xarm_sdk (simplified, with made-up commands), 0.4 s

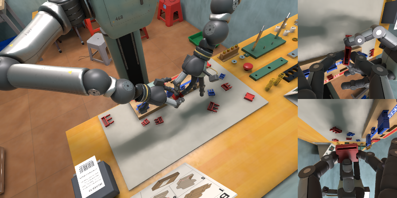R 532 -22 136, 8 80 -60, -99 2 -10, 34, tips 0 -27 144, 23 88 140, 0 25 146, -23 79 145. L 532 -6 146, 7 -59 -81, -6 -81 58, 9, tips 0 14 145, 23 -102 130, 0 -13 147, -23 -102 130. Base. Camera 841 -244 646, -56 20 -80, 48 87 -12
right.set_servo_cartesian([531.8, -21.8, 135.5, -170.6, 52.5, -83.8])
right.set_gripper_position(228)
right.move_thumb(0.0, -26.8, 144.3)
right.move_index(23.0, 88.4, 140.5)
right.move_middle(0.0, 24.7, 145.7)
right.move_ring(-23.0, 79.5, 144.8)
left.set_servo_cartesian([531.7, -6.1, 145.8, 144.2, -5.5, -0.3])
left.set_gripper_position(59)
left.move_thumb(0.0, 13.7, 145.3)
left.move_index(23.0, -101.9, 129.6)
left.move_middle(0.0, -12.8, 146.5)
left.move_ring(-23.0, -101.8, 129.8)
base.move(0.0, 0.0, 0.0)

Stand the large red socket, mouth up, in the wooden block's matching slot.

right.set_servo_cartesian([531.3, -29.3, 143.0, -170.6, 52.5, -83.7])
right.set_gripper_position(244)
right.move_thumb(0.0, -27.8, 144.3)
right.move_index(23.0, 89.3, 139.5)
right.move_middle(0.0, 25.7, 145.7)
right.move_ring(-23.0, 80.0, 144.4)
left.set_servo_cartesian([531.2, -3.5, 145.5, 144.2, -5.5, -0.3])
left.set_gripper_position(0)
left.move_thumb(0.0, -17.3, 125.3)
left.move_index(23.0, -92.0, 137.8)
left.move_middle(0.0, 31.4, 114.6)
left.move_ring(-23.0, -91.9, 138.0)
